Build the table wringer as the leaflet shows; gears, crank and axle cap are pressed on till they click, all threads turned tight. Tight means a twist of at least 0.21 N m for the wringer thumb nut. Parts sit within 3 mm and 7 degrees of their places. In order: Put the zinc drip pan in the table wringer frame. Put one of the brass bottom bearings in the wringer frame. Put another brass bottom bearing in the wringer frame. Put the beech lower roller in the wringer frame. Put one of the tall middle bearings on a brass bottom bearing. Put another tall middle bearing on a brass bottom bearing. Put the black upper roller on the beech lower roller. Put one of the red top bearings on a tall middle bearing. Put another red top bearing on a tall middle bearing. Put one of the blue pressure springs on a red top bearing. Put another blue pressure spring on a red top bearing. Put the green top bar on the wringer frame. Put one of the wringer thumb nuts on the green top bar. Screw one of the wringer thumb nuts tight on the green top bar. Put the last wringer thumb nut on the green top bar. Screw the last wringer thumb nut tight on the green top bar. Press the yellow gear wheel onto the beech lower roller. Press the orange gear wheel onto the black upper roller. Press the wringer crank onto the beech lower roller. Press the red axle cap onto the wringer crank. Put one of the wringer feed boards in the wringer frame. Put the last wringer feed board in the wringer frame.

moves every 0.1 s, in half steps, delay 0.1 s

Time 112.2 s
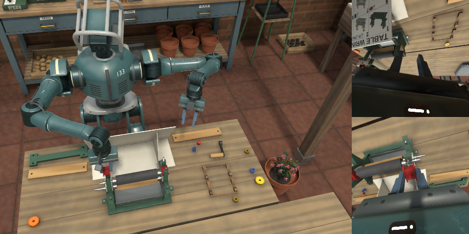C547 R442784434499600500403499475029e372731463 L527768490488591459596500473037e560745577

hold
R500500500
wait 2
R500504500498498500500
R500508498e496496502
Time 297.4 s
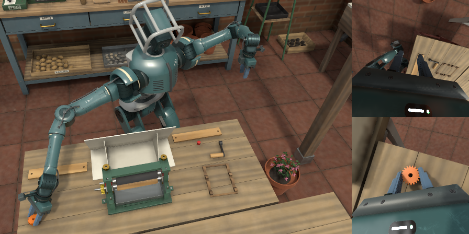C547 R361837403462584461430501571042e387767496 L604768583501600500525500403038e598742653

R595454537516500435500
R605456540517500429500
R608456542519500427500
R608454542519500425500e495514510
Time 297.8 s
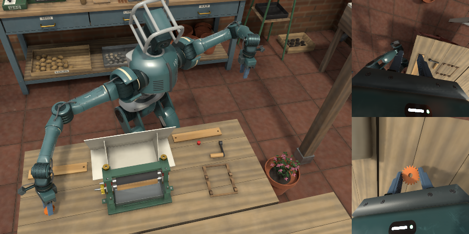C547 R380827411504596471436525573042e382769502 L604768583501600500525500403038e598742653

R609450540519500425500e497516506
R606448542519500425500e497520508
R604446542519500425500e497522512
R603444540519500427500
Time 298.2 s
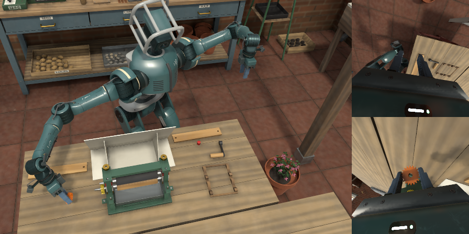C547 R402817420552584483455544578042e381772504 L604768583501600500525500403038e598743652

R601446540517500431500
R595452535516500439500
R576470527512500461500
R555486517506500482500e497518512
